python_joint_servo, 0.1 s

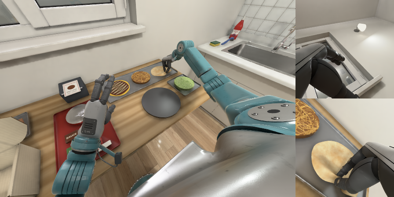R joints 53 49 -13 68 52 -72 -9, 611 -512 32, 0 0 -100, 100 -1 0, 0, tips 16 33 124, 19 48 125, 6 44 69. L joints 15 9 -46 134 -17 -16 18, 413 -72 209, 75 -64 -20, -8 22 -97, 96, tips 15 12 123, 21 -106 124, 4 -106 125. Torso joints 244. Base. Head -34 49. Camera 159 -44 445, 55 -37 -75, -56 -83 0
right.servo_j([0.924, 0.851, -0.222, 1.179, 0.911, -1.251, -0.152])
right.gripper.move(0.000)
right.move_thumb(0.016, 0.033, 0.124)
right.move_index(0.019, 0.048, 0.125)
right.move_middle(0.006, 0.044, 0.069)
left.servo_j([0.254, 0.160, -0.798, 2.339, -0.302, -0.282, 0.306])
left.gripper.move(0.096)
left.move_thumb(0.015, 0.012, 0.123)
left.move_index(0.021, -0.106, 0.124)
left.move_middle(0.004, -0.106, 0.125)
torso.move(0.244)
base.move(0.000, 0.000, 0.000)
head.move(-0.599, 0.849)

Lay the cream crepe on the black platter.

right.servo_j([1.013, 0.853, -0.239, 1.171, 0.905, -1.322, -0.146])
right.move_thumb(0.016, 0.044, 0.121)
right.move_index(0.019, 0.038, 0.120)
right.move_middle(0.006, 0.044, 0.066)
left.servo_j([0.253, 0.160, -0.798, 2.339, -0.302, -0.281, 0.306])
